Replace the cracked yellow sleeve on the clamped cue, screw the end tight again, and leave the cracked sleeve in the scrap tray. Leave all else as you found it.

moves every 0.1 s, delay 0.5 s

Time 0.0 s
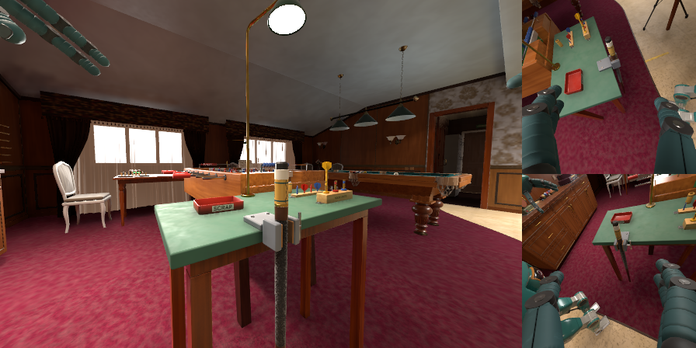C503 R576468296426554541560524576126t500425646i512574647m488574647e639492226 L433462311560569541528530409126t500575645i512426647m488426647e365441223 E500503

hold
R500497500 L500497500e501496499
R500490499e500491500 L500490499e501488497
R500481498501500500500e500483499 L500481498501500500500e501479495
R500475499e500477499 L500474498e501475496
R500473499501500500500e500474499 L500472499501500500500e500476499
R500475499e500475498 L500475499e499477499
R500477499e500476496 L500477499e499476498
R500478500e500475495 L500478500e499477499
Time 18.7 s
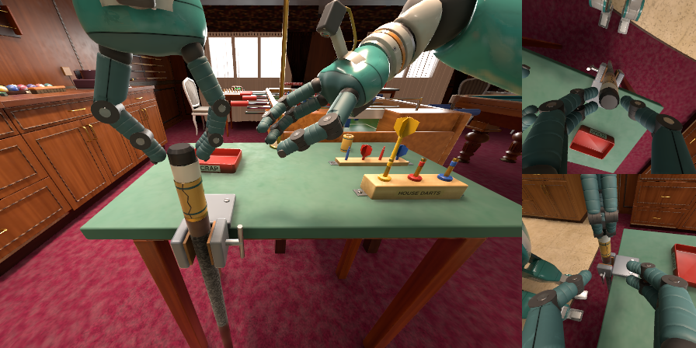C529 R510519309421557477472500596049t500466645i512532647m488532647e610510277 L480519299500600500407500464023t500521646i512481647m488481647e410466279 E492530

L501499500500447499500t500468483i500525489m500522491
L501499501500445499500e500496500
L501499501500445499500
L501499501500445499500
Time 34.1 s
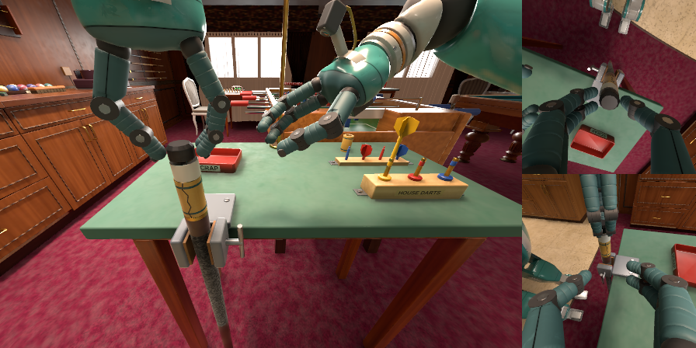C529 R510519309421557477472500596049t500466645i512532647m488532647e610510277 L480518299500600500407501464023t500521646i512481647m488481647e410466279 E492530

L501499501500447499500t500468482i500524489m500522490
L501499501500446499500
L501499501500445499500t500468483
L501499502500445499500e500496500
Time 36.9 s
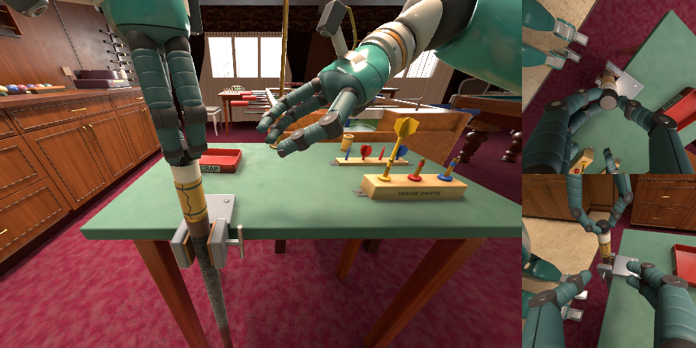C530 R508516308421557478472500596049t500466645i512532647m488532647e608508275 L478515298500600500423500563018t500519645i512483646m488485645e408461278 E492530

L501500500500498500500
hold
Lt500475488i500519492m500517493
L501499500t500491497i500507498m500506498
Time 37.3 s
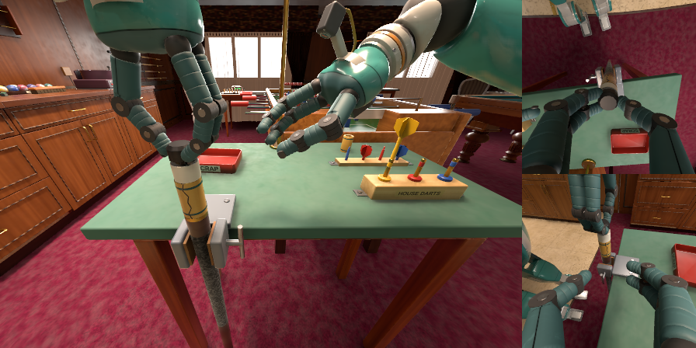C529 R510519309421557477472500596049t500466645i512532647m488532647e610511277 L480518299500600501400500501018t500519645i512483646m488485645e410463279 E492530

L501499500500501500500t500501500i500499500m500499500
L501499500500502500500t500502500i500498500m500498500
L500499500500503500500t500503500i500497500m500497500
L500499500500509500500t500503500i500496500m500496500
L500500500500517500500t500506500i500493501m500491501
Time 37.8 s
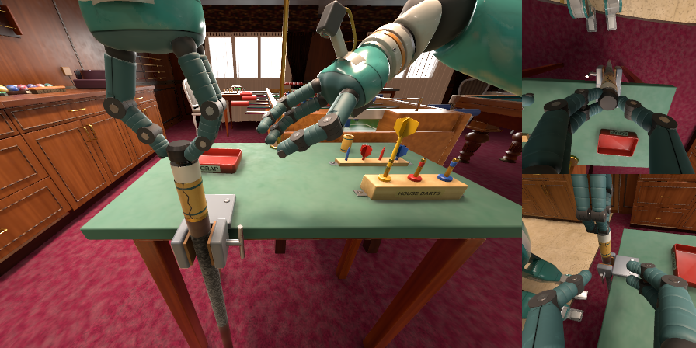C529 R510519309421557477472500596049t500466645i512532647m488532647e611510277 L480518299500600500400500499019t500520645i512483646m488484645e410463279 E492530

L500500500500533500500i500493500
L500500500500547501500t500503500i500495500
L500500500501553501500i500497500e500498501
L500501500501555501500
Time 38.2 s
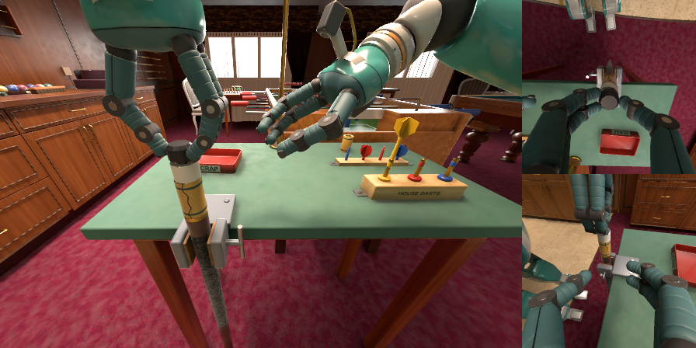C529 R510519309421557477472500596049t500466645i512532647m488532647e610510277 L480518299500600500400500507025t500523645i512480646m488481645e410463279 E492530

L500500500500555501500
L500499500500555501500
L500500500500555500500m500499500
L500500500500555500500
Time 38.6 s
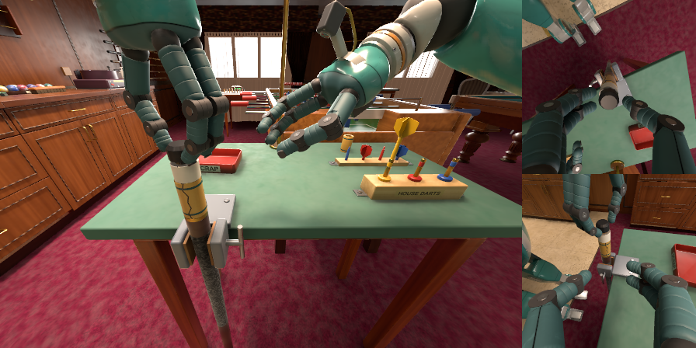C529 R510519309421557477472500596049t500466645i512532647m488532647e610511277 L481518299500600501423500564037t500528645i512474646m488474646e410463279 E492530

L499500500501554501500
L500500500501554501500
L500500500500555501500
L500500500500555501500
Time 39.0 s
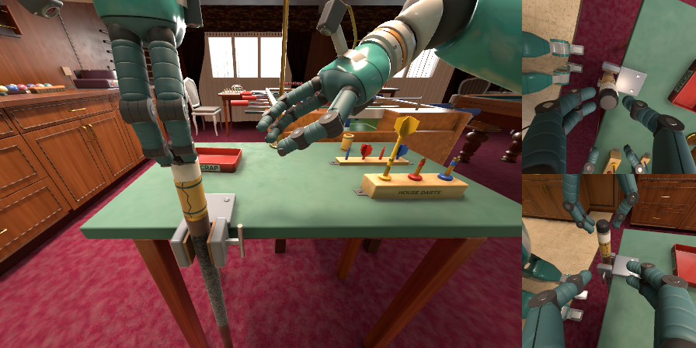C529 R510519309421557477472500596049t500466645i512532647m488532647e611510278 L481517299500600500496500600037t500528645i512473646m488474646e410464279 E492530

L500500500500555500500
L500500500500555500500
L500500500501555500500
L500500500501555501500e500498499
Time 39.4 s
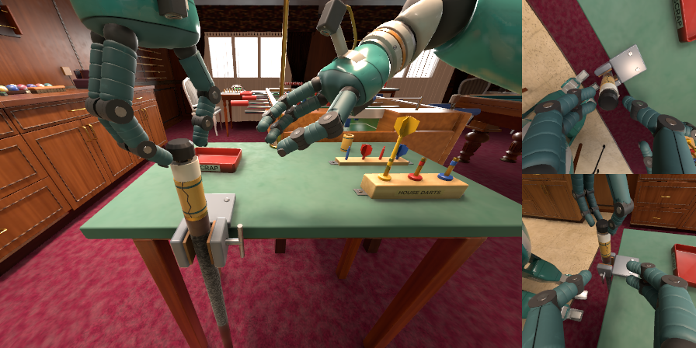C529 R510519309421557477472500596049t500466645i512532647m488532647e611510278 L480517299500600500578500563038t500528645i512473646m488473646e410464279 E492530

L500500500500554501500
L500500500500554501500
L500502500500555500500
L500500500501555500500
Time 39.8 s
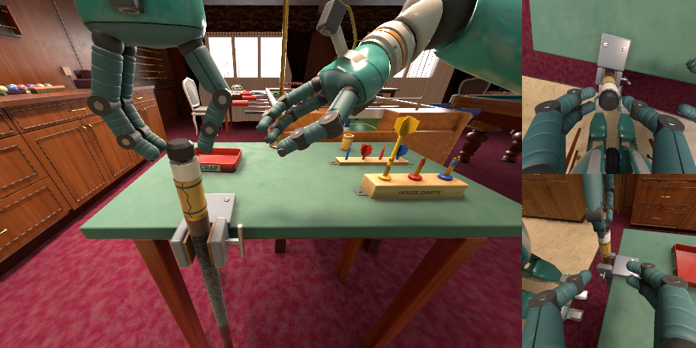C529 R510519309421557477472500596049t500466645i512532647m488532647e611510278 L481517299501600500600499495038t500528645i512473646m488473646e410465279 E492530

L500499500501555501500
L500500500500555501500
L500500500500555501500
L500500500500555500500
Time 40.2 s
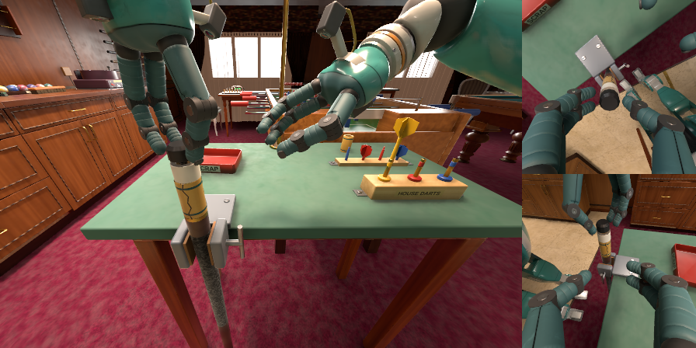C530 R508516308421557477472500596049t500466645i512532647m488532647e608508276 L478515298500600500564500423038t500528645i512473646m488473646e408463278 E492530

L500500500500555500500
L500500500500550501500
L500500500501531501500
L500500500500511500500
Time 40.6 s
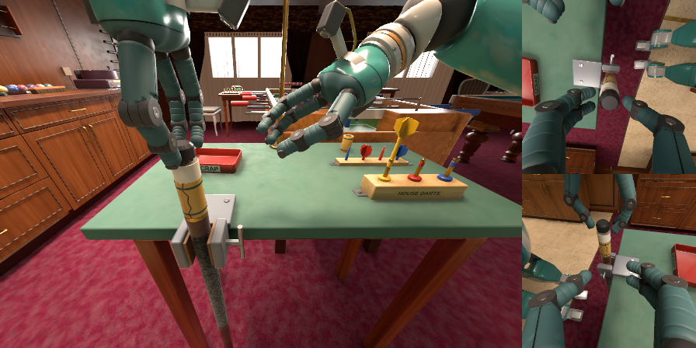C529 R510519309421557477472500596049t500466645i512532647m488532647e610510277 L480518299500600500487500401038t500528645i512473646m488473646e410466279 E492530

L500500500500502500500
hold
Lt500496500i500504500m500504500
Lt500489500i500512500m500512500
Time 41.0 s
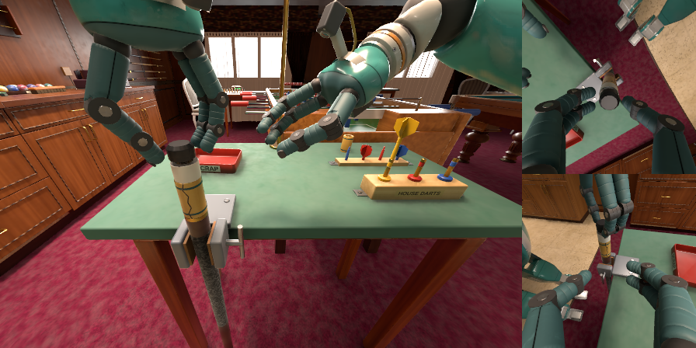C529 R510519309421557477472500596049t500466645i512532647m488532647e610510277 L481518299500600501427500431038t500528645i512473646m488473646e410467279 E492530

L500500500500499500500t500489500
L500500500500498500500i500507500m500508500
L500500500500498499500t500494497i500502498m500502498
L501500501500496499500t500482491i500511494m500510495
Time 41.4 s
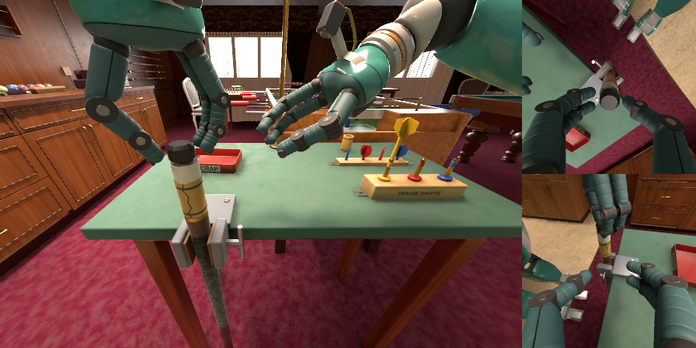C529 R510519309421557477472500596049t500466645i512532647m488532647e610510277 L480518299500600501426500433037t500527645i512474646m488473646e410467279 E492530

L501500501500494500500t500471483i500521489m500519490
L501498501500489500500t500470483i500522490m500520491
L501496501500481500500t500469483i500524490m500522491
L501496501500468500500m500521491
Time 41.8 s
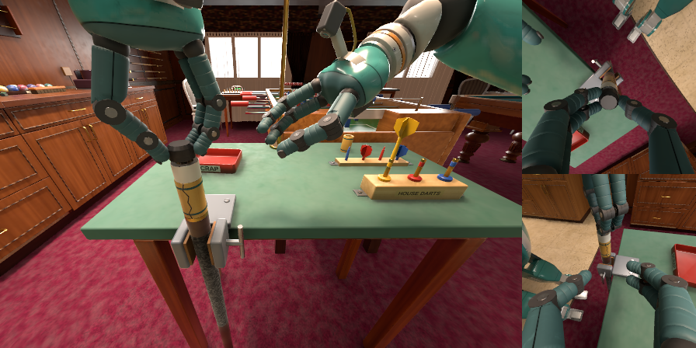C529 R510519309421557477472500596049t500466645i512532647m488532647e611510277 L480518299500600501427501431021t500521646i512482647m488483647e410467279 E492530

L501496501500456499500e500494501
L501496501500451499500e500494500
L501496502500450499500e501496500
L501497502500449500500
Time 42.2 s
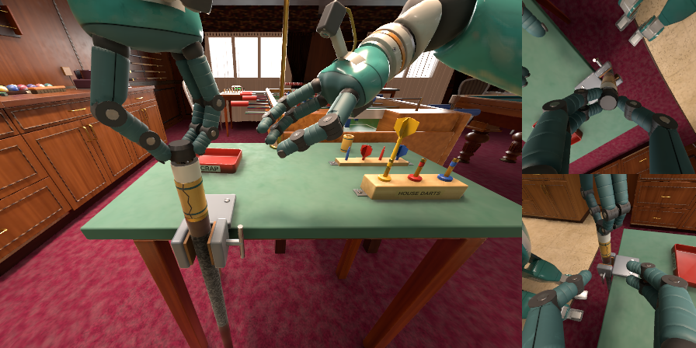C529 R510519309421557477472500596049t500466645i512532647m488532647e611510277 L480518299500600500441500420018t500519644i512483645m488484645e410467279 E492530

L501497502500449500500
L501497502500450499500
L500497502500450499500
L500497502500449499500
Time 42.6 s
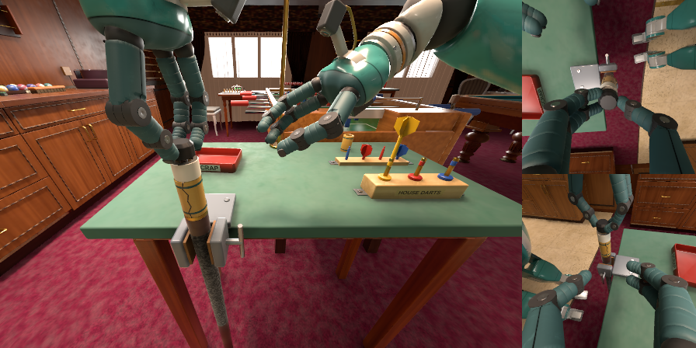C529 R510518309421557478472499596049t500466645i512532647m488532647e611510278 L480517299500600500506500400018t500519644i512483645m488485645e410465279 E492530

R500500500 L500497502500449500500
L500497502500450500500
L500497502500450499500
L499497502500449499500e499494499
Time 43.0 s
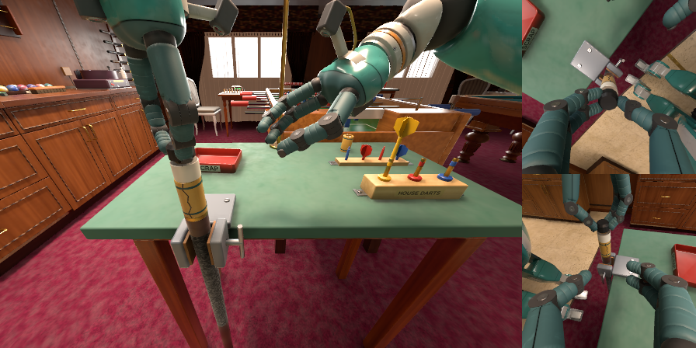C529 R510519309421557477472500596049t500466645i512532647m488532647e610510277 L480518299500600500573500431018t500519644i512483645m488485645e410466279 E492530

L499497502500449499500
L499497502500449499500
L499497501500450499500
L499497501500450500500
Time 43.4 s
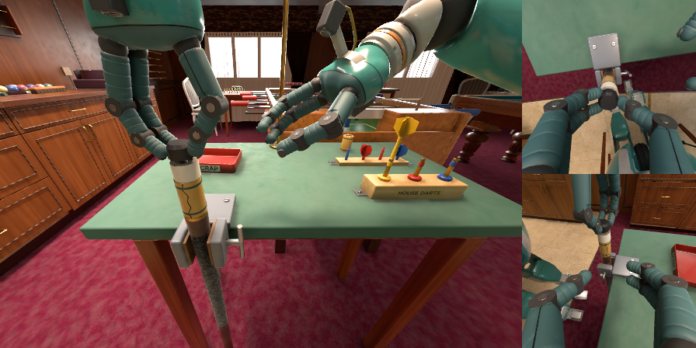C530 R508516308421557478472500596049t500466645i512532647m488532647e608508276 L479515298500600500600500509018t500519644i512483645m488485645e408462278 E492530

L499497501500453500500
L499497501501470500500
hold
hold
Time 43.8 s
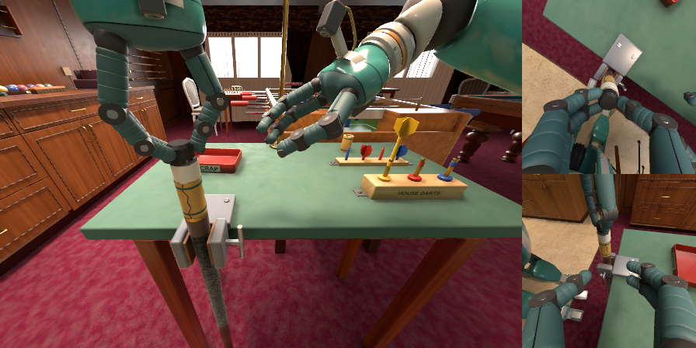C530 R508516308421557478472500596049t500466645i512532647m488532647e608508276 L479515298500600500573500569018t500519644i512483645m488485645e408461278 E492530

hold
L500495500500500500500
L499489500
L500484500
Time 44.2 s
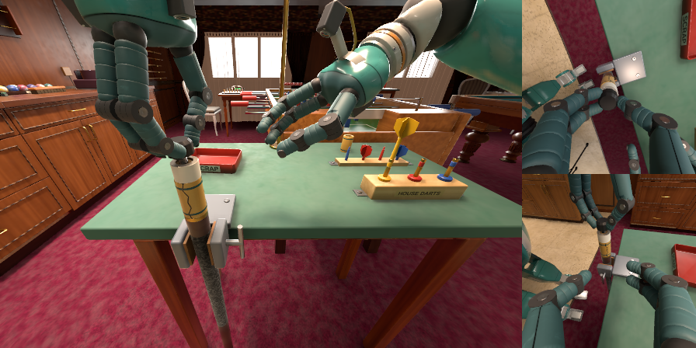C529 R510519309421557477472500596049t500466645i512532647m488532647e610511277 L481517299500600501535500594018t500518644i512483646m488484645e410464279 E492530

L498482501
L490483504
R499500500500500499500 L479487508
R496499498500503497500 L467494513
R493497496499506495500 L459499516
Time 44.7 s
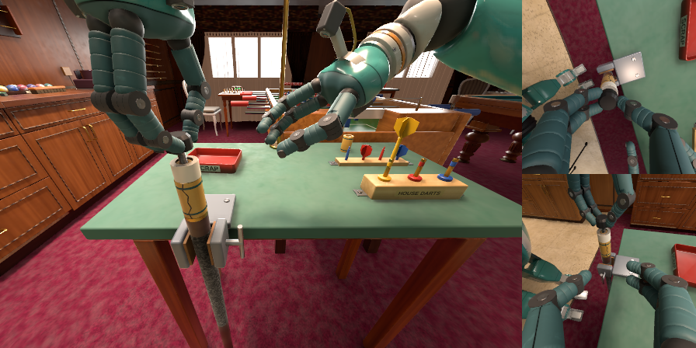C529 R510519309421557477472500596049t500466645i512532647m488532647e610510277 L480513299500600501535499594018t500518644i512483646m488484645e410461279 E492530

R489495493499510492500 L456501517
R486495492499513489500 L456502517500500500500
R484494491498514489500 L458502516
R484494491498514489500 L461502515500500500500
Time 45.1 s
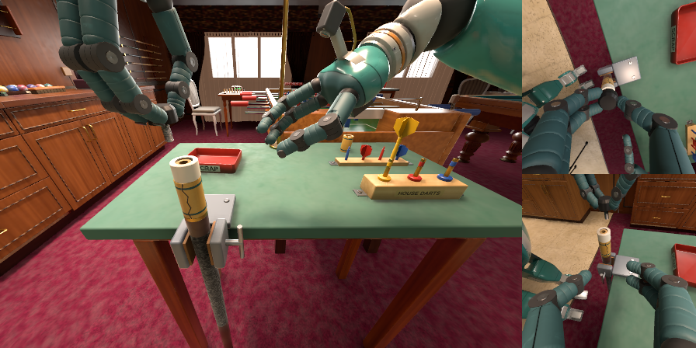C530 R508516308422558478473500596049t500466645i512532647m488532647e608507276 L472505300500600501535499594018t500518644i512483646m488484645e402456274 E492530

R484494491499514489500 L470501512t500470484i500524488
R484494491498514488500 L480500508
R484495491498514488500 L490500504
R483495491498514488500
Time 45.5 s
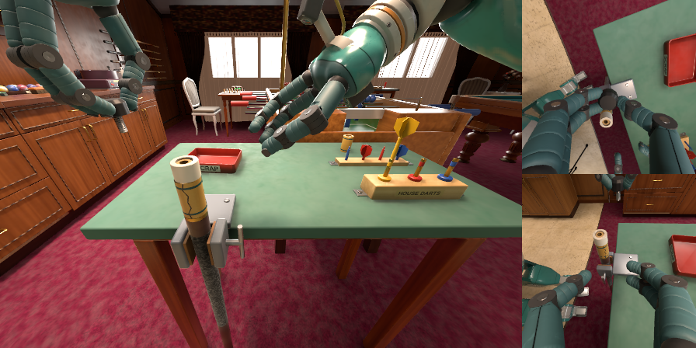C529 R505517306428568489489504599049t500466645i512532647m488532647e609505282 L455508309500600500535500594018t500518644i512483646m488484645e393459267 E492530

R483495491498515489500
R484495491498515489500
R485497492498514488500
R486498494499514488500 L500500500
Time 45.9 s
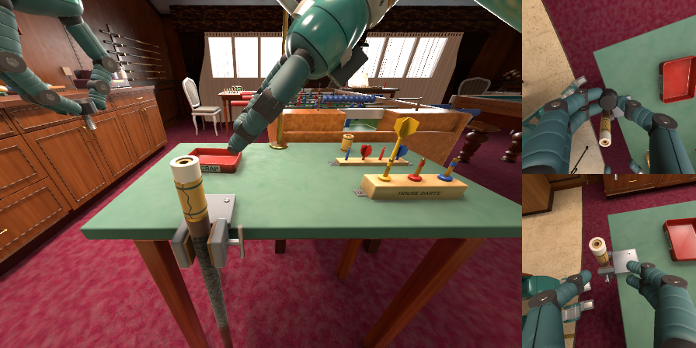C529 R498515303440580502511506599049t500466645i512533647m488533647e599498292 L443508313501600500535500594018t500518644i512483645m488484645e390459263 E492530

R487500495499512490500
R488503496499510492500e473486508
R488511498e484488505 Le500496500
R488519500500502499500e492498501
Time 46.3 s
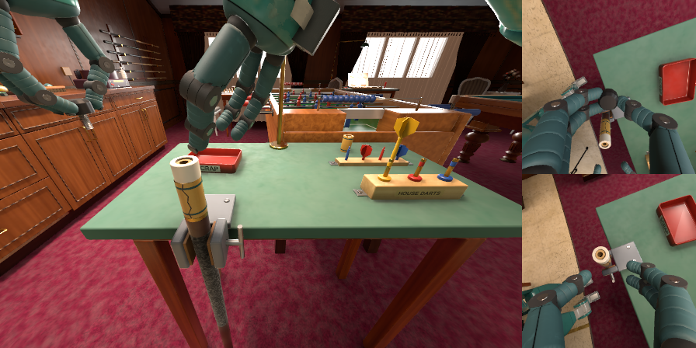C529 R492514299456589511534505594049t500466645i512533647m488533647e583491300 L443508313500600500535500594018t500518644i512483645m488484645e390459263 E492530

R490521502
R493519503
R497512502
hold
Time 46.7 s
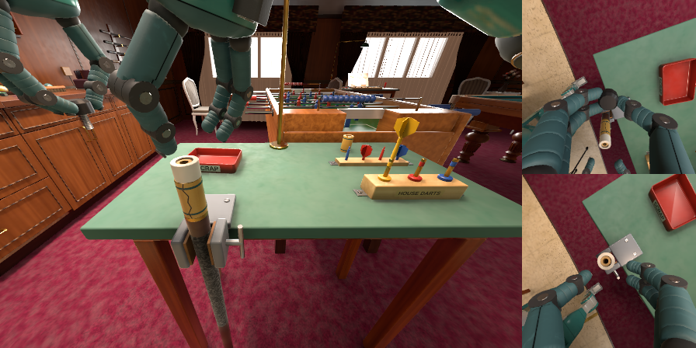C529 R486515297471594516549500587049t500466645i512533647m488533647e571486303 L443509313500600500535500594018t500518644i512483645m488484645e390459263 E492530

R500500500500500500500
hold
hold
R500500501t500508500i500491500m500491500
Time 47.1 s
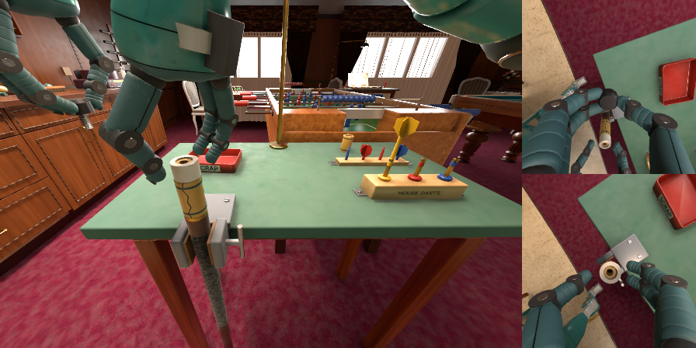C530 R481520297472595516550500587049t500466645i512533647m488533647e567486301 L441506312500600500535500594018t500518644i512483645m488484645e388456262 E492530

R500500502t500512500i500488500m500488500
Rt500512500i500488500m500488500
Rt500505500i500497500m500497500
Rt500504499i500496499m500496499
Rt500509497i500493498m500493498
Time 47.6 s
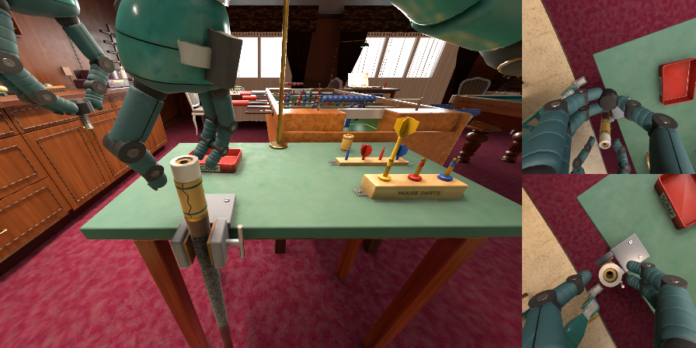C529 R483523298472595516550500587043t500469645i512529647m488529647e569489303 L443508313500600500535500594018t500518644i512483645m488484645e390458263 E492530

Rt500515495i500488496m500488496
R500498500i500489496m500489496
R500493500t500515494i500489496m500489496
R500487500i500489497
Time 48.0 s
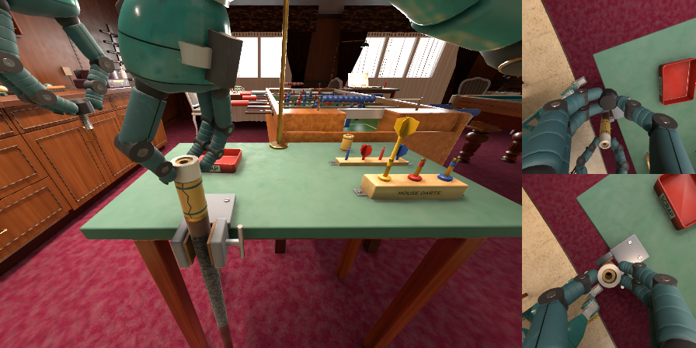C529 R482523298472595516550500587028t500477645i512522647m488522647e570489303 L443508313500600500535500594018t500518644i512483645m488484645e390458263 E492530

R500482500m500489497
R502480502
R511485510499503500500
R523494520499506500500
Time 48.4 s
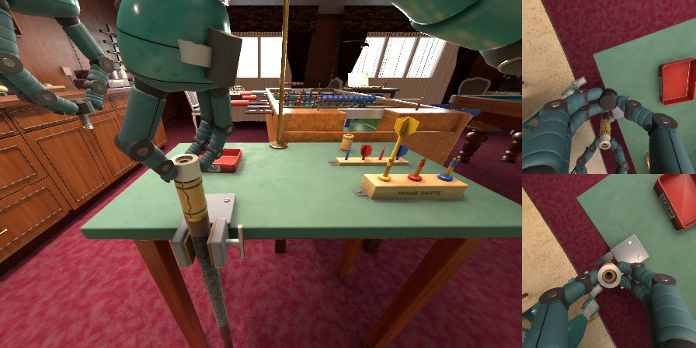C529 R482522298472595516550500587022t500479645i512518646m488519646e569488303 L443508313500600500535500594018t500518644i512483645m488484645e390458263 E492530

R532505528500508499500
R537513533500509499500
R538520534500510500500
R536525532500511500500
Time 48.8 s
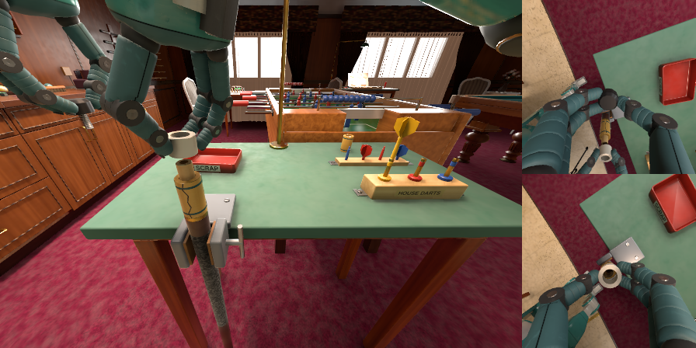C529 R484515300472595517551500586022t500480644i512519646m488519646e570484304 L443508313500600500535500594018t500518644i512483645m488484645e390458263 E492530

R530533527500511499500
R524540522500510499500e520515489
R517547515500509499500e514518489
R511549510500508499500
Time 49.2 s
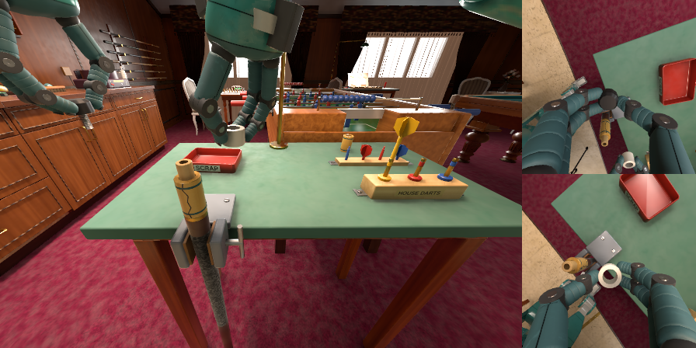C530 R497517313475595520563500578022t500480644i512519646m488519646e583484299 L441506312500600500535500594018t500518644i512483645m488484645e388456262 E492530

R505542505500505500500
R502532501
R501523500
R500515500 Li500525488m500520492
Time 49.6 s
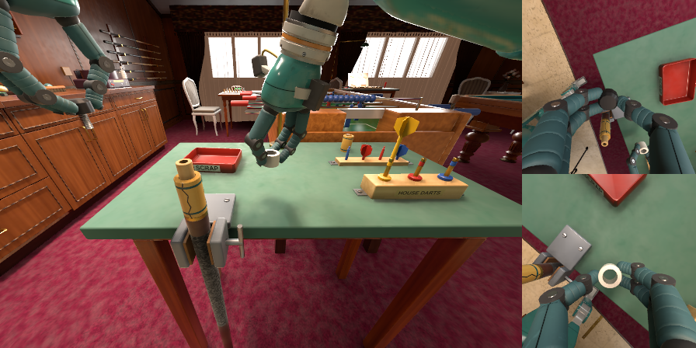C530 R509534322480595523574500567022t500480644i512519646m488519646e593491294 L441506312500600500535500594018t500518644i512483645m488484645e387456262 E492530

R500507500
R500503500
hold
hold
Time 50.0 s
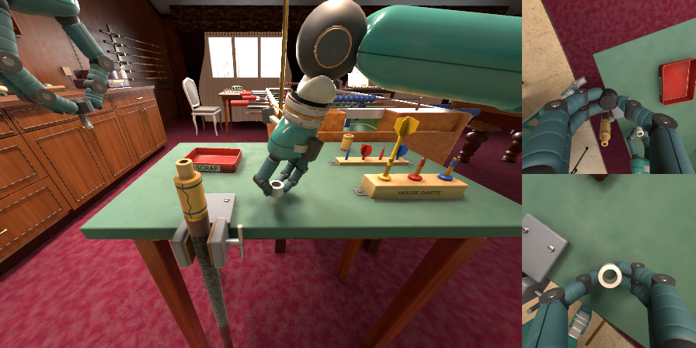C529 R512552325481595523577500564022t500480644i512519646m488519646e595501292 L443508313500600500535500594018t500518644i512483645m488484645e390458263 E492530

Rt500507498i500494498m500494498
Rt500501500i500499500m500500501
Rt500499500i500502500m500502500
Rt500498499i500503500m500503500
Rt500497499i500504500m500505500
Rt500492500i500510500m500511501
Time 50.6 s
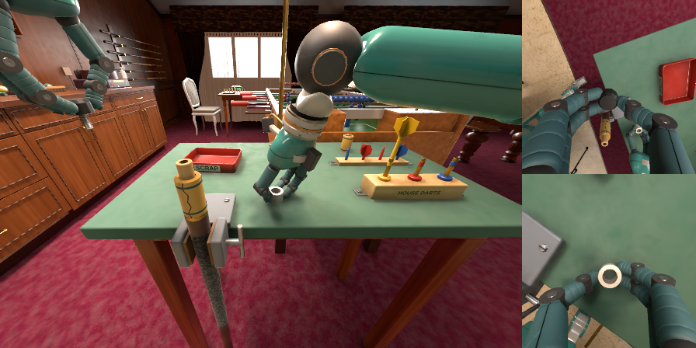C529 R512553325481595524577500564022t500480644i512519646m488519646e595502292 L443508313500600500535500594018t500518644i512483645m488484645e390458263 E492530

Rt500490501m500514501
Rt500494501m500515501
Ri500504500m500513501
Rm500510501
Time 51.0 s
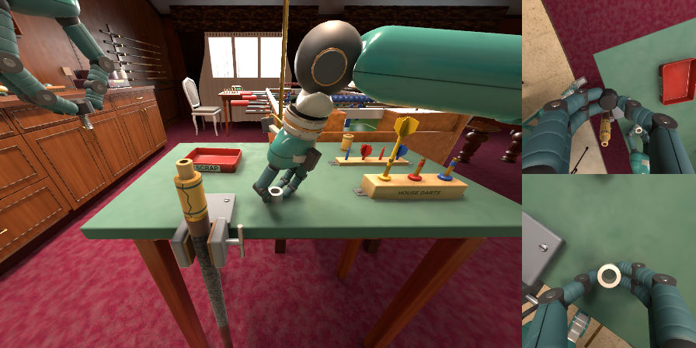C529 R512554325480595523577500564027t500477645i512521646m488520645e595502292 L443508313500600500535500594018t500518644i512483645m488484645e390458263 E492530

R501494500m500508501
R500481500
R498471497501499502500m500499501
R494467492502496504500m500494500e505485504
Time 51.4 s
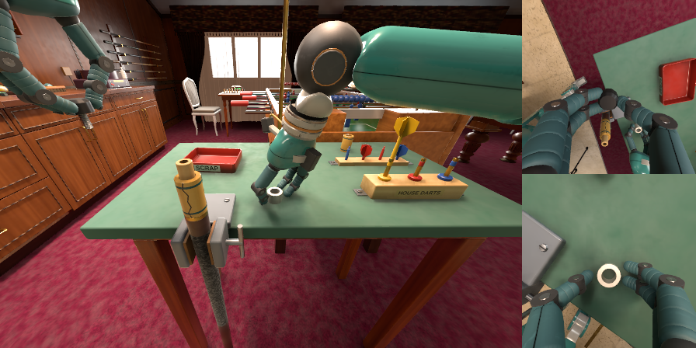C529 R512554325480595523577500564044t500468645i512530646m488530646e595502292 L443508313500600500535500594018t500518644i512483645m488484645e390458263 E492530

R492472487504492506500
R490479483505489509500m500495500
R489485480506487510500
R488486480507486510500
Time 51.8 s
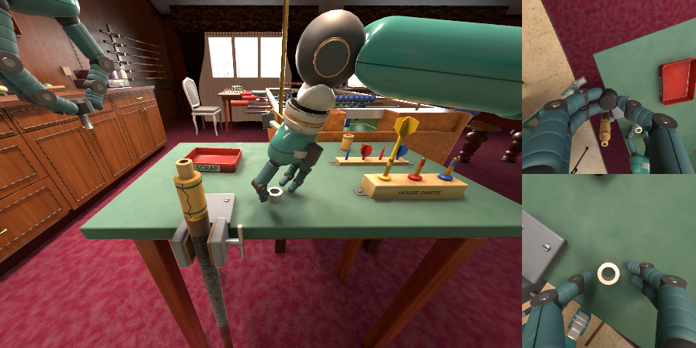C529 R512548325480595524577500564049t500468645i512531646m488538647e596499293 L443508313500600500535500594018t500518644i512483645m488484645e390458263 E492530

R488487479507486511500
R488488479506487511500
R487487479506487511500
R487487479506486511500
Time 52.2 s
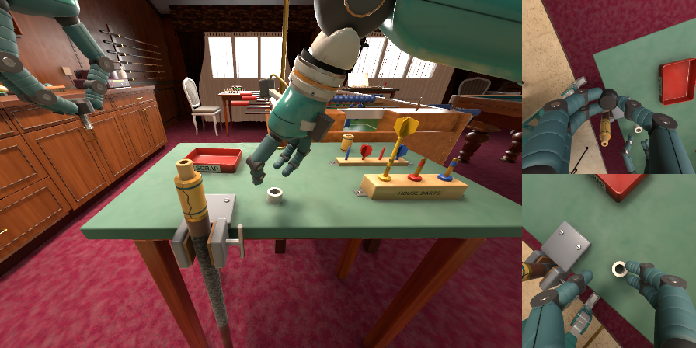C529 R507536318464590526565504576046t500468645i512531646m488532647e601497291 L443508313500600500535500594018t500518644i512483645m488484645e390458263 E492530

R487488480506486511500
R488489481507487511500
R488492484506488510500
R487495487505489509500
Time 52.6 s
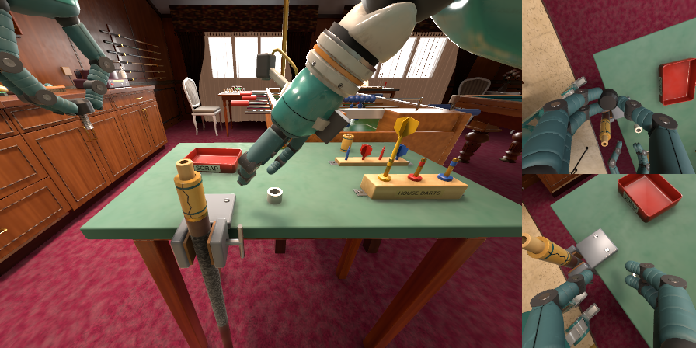C529 R502531310447581526550505586046t500468645i512531646m488531647e606499287 L443508313500600500535500594018t500518644i512483645m488484645e390458263 E492530

R483501492504492507500e496507499
R478509496502496503500 Lt500471485i500526487m500521491
R477513500
R479514502
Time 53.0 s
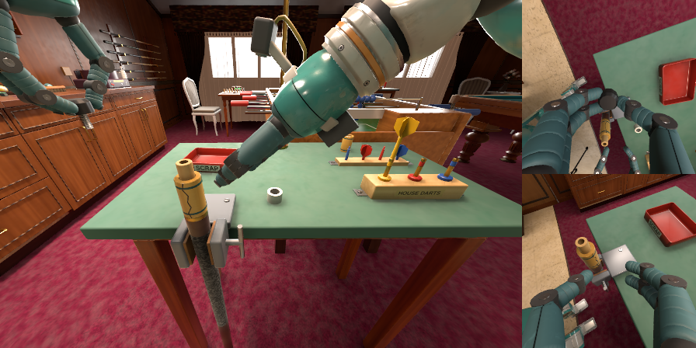C529 R496525300430568521531502595046t500468645i512531646m488531647e610502283 L443508313500600500535500594018t500518644i512483645m488484645e390458263 E492530

R486511502
R494506501
hold
R500500500
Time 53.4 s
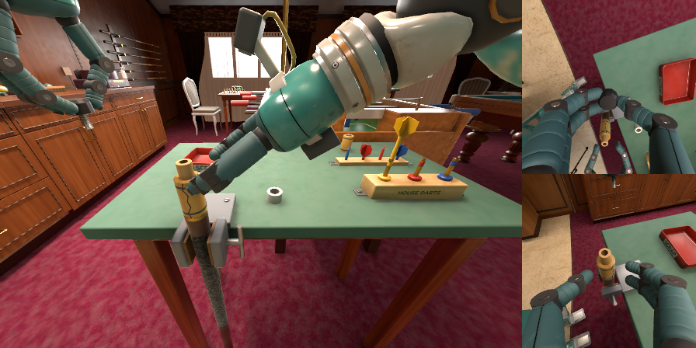C530 R486524296423562517521500598046t500468645i512531646m488531647e602504283 L441505312500600500535500594018t500518644i512483645m488484645e387455262 E492530

hold
hold
R501499500t500508500i500492500m500491500
Rt500512500i500488500m500488500
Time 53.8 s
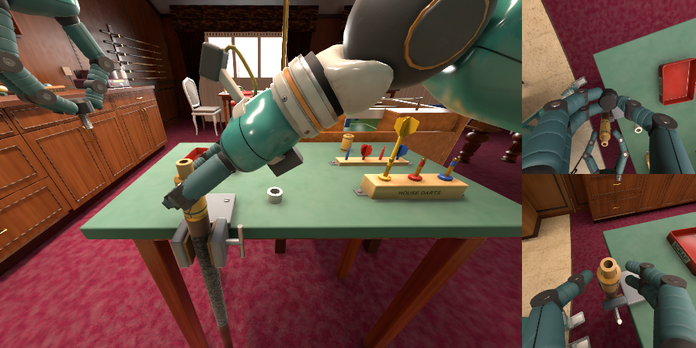C529 R483531298423562517521500598046t500468645i512531646m488531647e601510285 L443508313500600500535500594018t500518644i512483645m488484645e390458263 E492530

R501499500t500512500i500488500m500487500
Rt500502500i500499500m500498500
Rt500506498i500497499m500495498
Rt500512495i500493497m500491496
Rt500516494i500489496m500487495
R500498500
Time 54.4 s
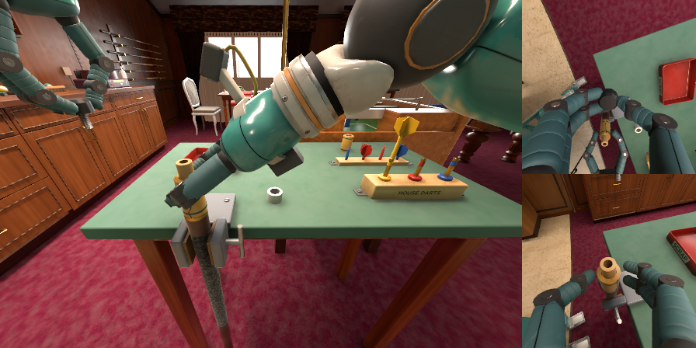C529 R483530298423562517521500598027t500477646i512522647m488522647e601509285 L443508313500600500535500594018t500518644i512483645m488484645e390458263 E492530

R501490500t500515494i500489497m500488496
R501480500
R500470500
R500463500
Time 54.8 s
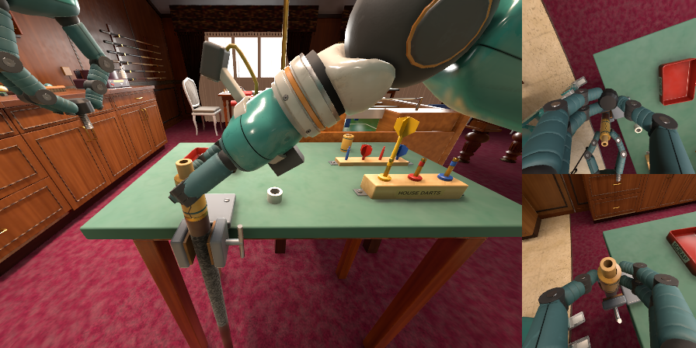C529 R483530298423562517521500598025t500479645i512521646m488521646e601509285 L443508313500600500535500594018t500518644i512483645m488484645e390458263 E492530

R500461500
R499463501e495476514
R497474513500503500500e494481511
R495487526499506500500e493489508
